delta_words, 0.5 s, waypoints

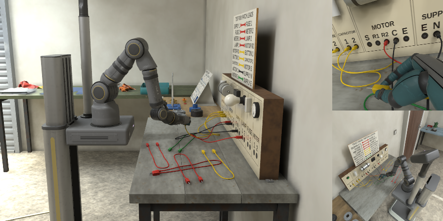R 97 420 1663, 14 52 84, 99 -1 -16, 0, tips 14 31 104, 13 49 105, 4 34 54. Base. Camera 499, 0 21 98, 100 0 0

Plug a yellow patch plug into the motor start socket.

R right 40 up 10 away 17 cw 42t503530483i506470482m500500500 B500500500
